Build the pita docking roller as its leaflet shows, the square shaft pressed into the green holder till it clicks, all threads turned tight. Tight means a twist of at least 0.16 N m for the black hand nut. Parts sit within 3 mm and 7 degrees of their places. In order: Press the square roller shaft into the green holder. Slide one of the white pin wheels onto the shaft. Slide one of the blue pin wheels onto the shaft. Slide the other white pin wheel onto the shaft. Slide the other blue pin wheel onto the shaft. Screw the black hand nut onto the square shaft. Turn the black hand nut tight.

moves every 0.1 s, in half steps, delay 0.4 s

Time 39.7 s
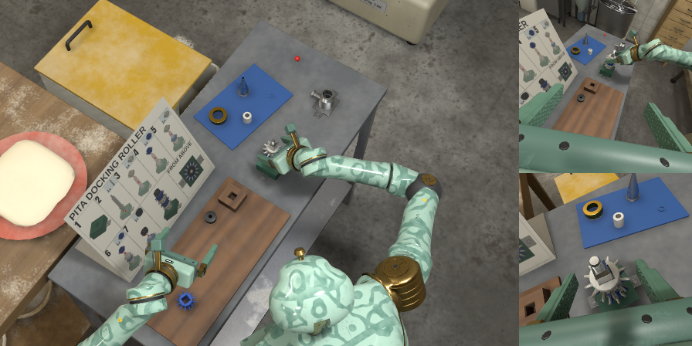C564 R507953486451568555574500567078e604920439 L460891394534550580593495463110e400909313

R460504400498474499503
R444508399498470499500
R439510399500470500500
R441508400500472500500
R441508400500472500500
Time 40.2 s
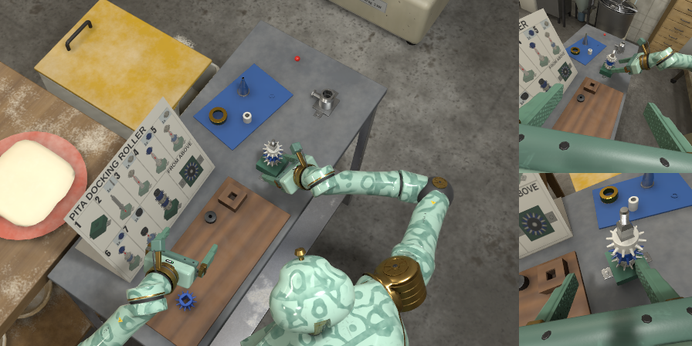C564 R506952466444567548565500576081e609920437 L460891394534550580593495463110e400909313

R439508399500470500500
R441510400500470500503
R444508399500470500500
R444508399499470502500
R444508399499470502500
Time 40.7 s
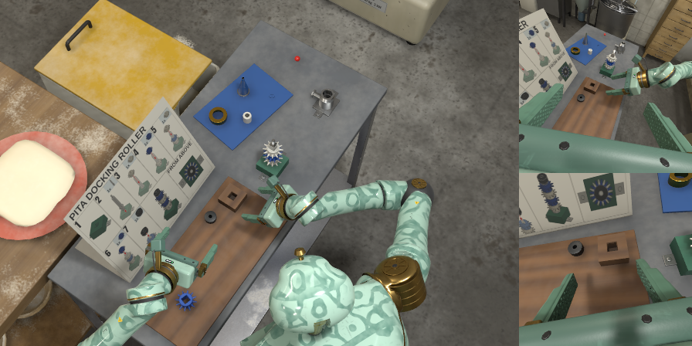C564 R490955439433568532543500590081e597927439 L460891394534550580593495463110e400909313

R444508399500470500500
R444506399500472500500e424526482
R443506401500472500500
R445508401499472502500
R446508404499472502500
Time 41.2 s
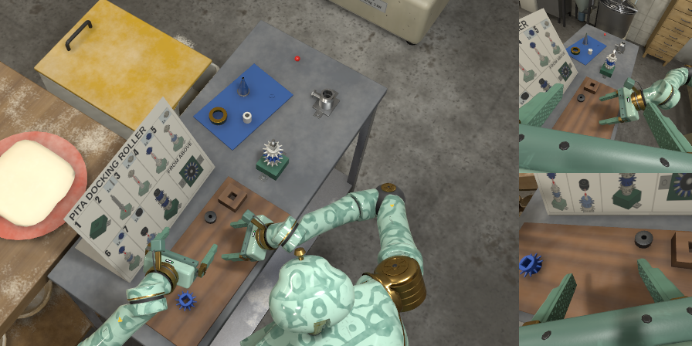C564 R476957415427567515519500598084e583932438 L460891394534550580593495463110e400909313

R457506417500476500500
R467504437500480500500
R482502463
R494500486497496501500
hold
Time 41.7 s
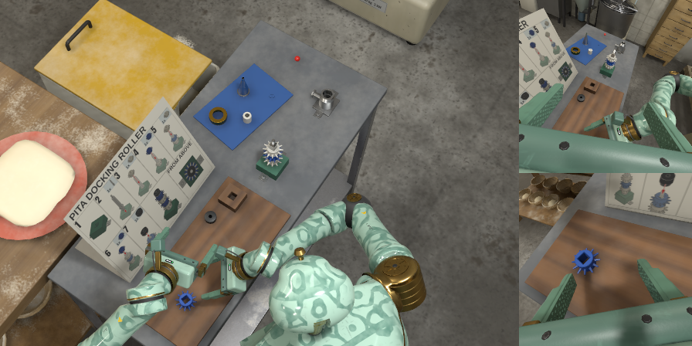C564 R461959389426567496494499600084e562937433 L460891394534550580593495463110e400909313

hold
R498502499500500500497
R490512497500498500500
R478526495500496500491
R466542494500494500500e486520479
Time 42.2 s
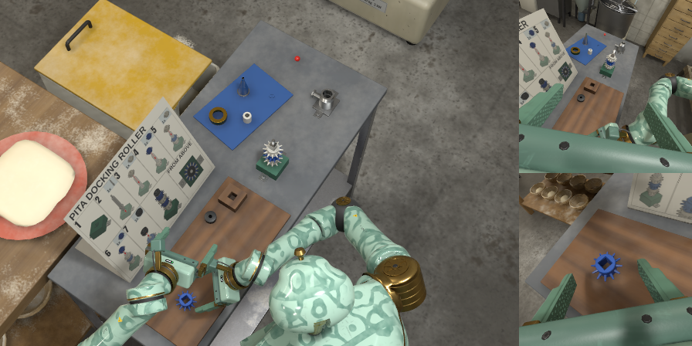C564 R457960382426567490487500599084e555938430 L460891394534550580593495463110e400909313

R461550492500494500496e482522476
R469546492
R480534496
R492518500
hold
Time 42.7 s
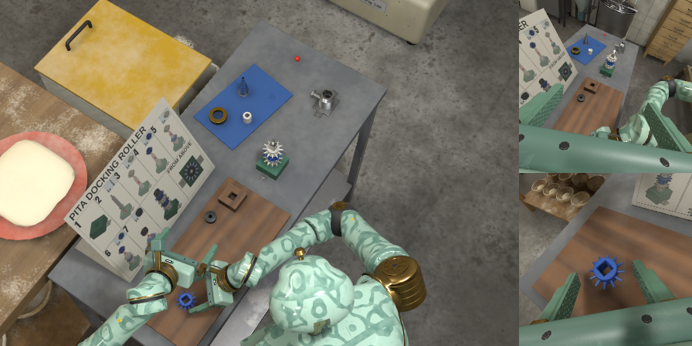C564 R451968381427567488483500599068e552941426 L460891394534550580593495463110e400909313

hold
R501498498500500500475
hold
hold
R502500501
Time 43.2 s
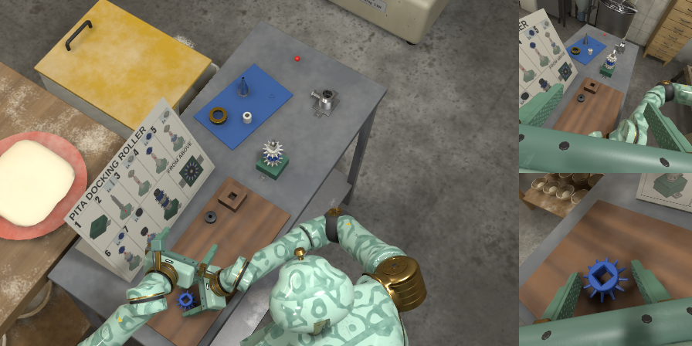C564 R448973381427567487483500599068e551942424 L460891394534550580593495463110e400909313

hold
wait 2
R503480505500506500500
R508460515500514500500
R522448543500522500500
R537448570502528501500
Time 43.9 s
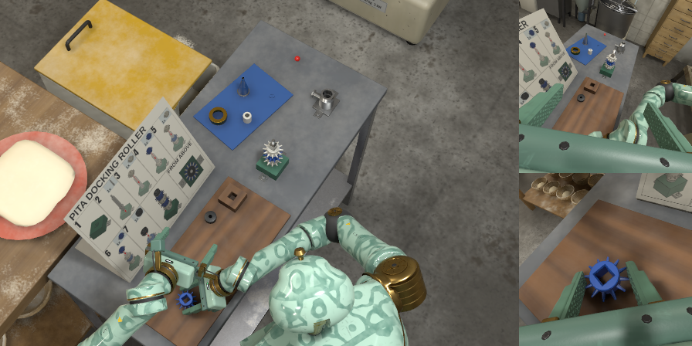C564 R448973381427567487483500599055e551942425 L460891394534550580593495463110e400909313

R546452588500532500500e544490526
R550460595500534500500
R551464598501534498500
R553464600501532498500
R554464601500532500500
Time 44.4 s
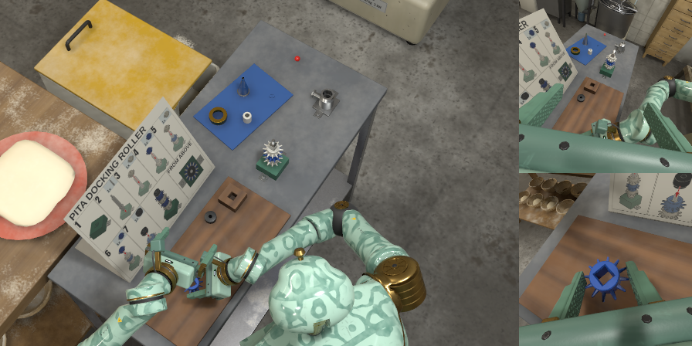C564 R455961394425566503504500600055e557939430 L460891394534550580593495463110e400909313

R555464599502534501500
R555464599503534499500e548478519
R554462601501534498500e547476517
R554462601500534500500
R555462599500534500500
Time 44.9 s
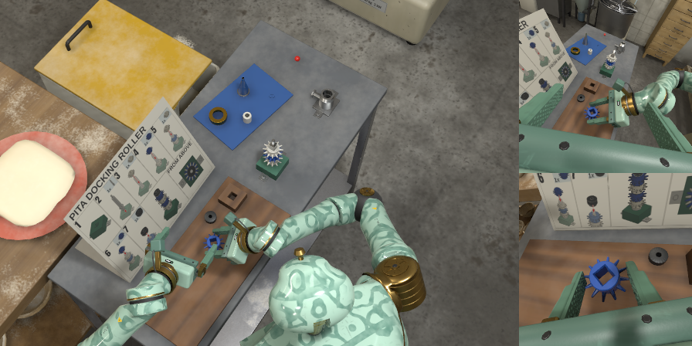C564 R468952418429567522530500595055e568935436 L460891394534550580593495463110e400909313

R558464598500532500500
R558464598500532500500
R556464597501532498500
R556464597501532498500
R554468594500532500500
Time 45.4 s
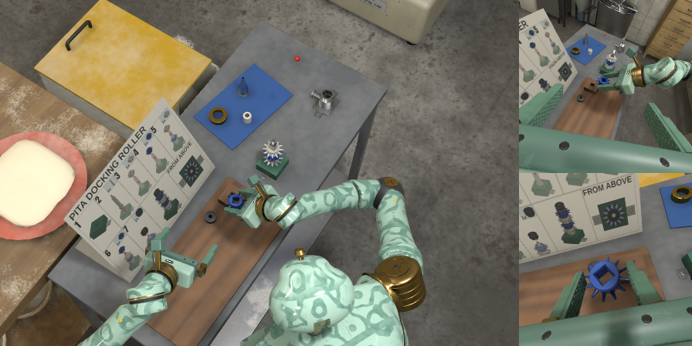C564 R483943444439567543558500582055e581928440 L460891394534550580593495463110e400909313

R554476588500532500500
R550486581502528501500
R544496573502524501500
R536502559500520500500
R528504544500516500500
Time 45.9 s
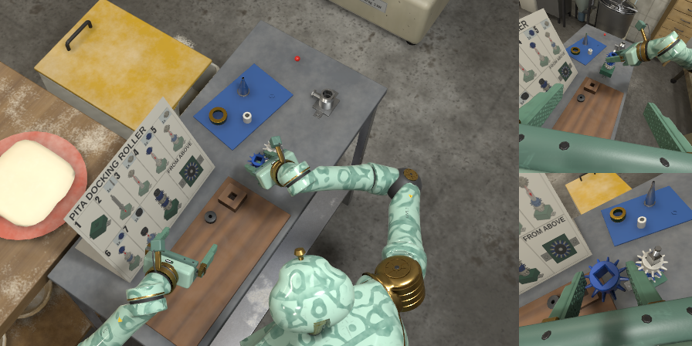C564 R499934472456567560581500559055e592918443 L460891394534550580593495463110e400909313

R516502524
hold
hold
hold
hold
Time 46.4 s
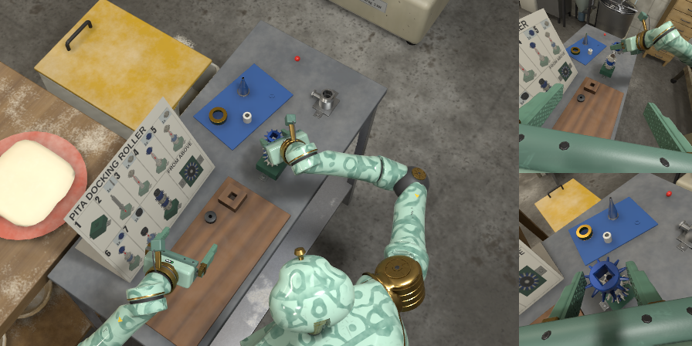C564 R508934486466567566589500545055e595917443 L460891394534550580593495463110e400909313

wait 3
R496516501
R492532504
R495536503
R500530500
R503526499
R501526498
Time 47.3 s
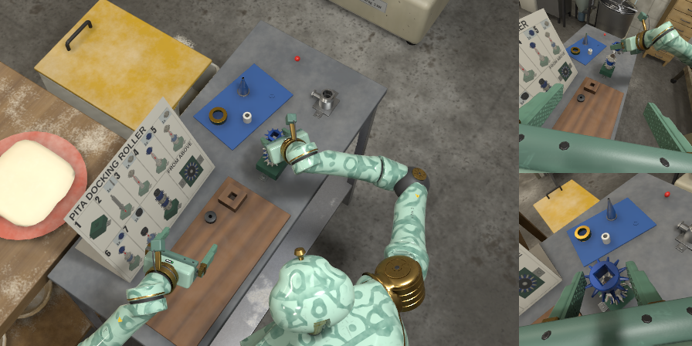C564 R507936487466567566589500545055e595918442 L460891394534550580593495463110e400909313

R500524500
R500522500
R501514498
hold
R500504500
